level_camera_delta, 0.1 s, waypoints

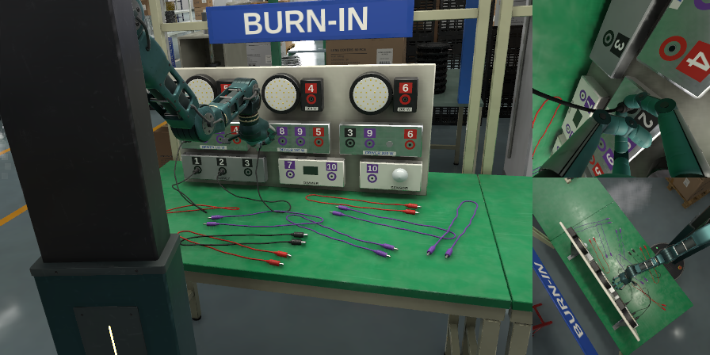R -44 493 1471, 22 66 72, 19 -75 63, 23, tips 0 30 106, 12 7 149, -13 7 149. Base. Camera 676, -3 39 92, 100 7 0

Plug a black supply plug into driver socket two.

R499500498500500500515t500500500i510506498m490506498 B499500500
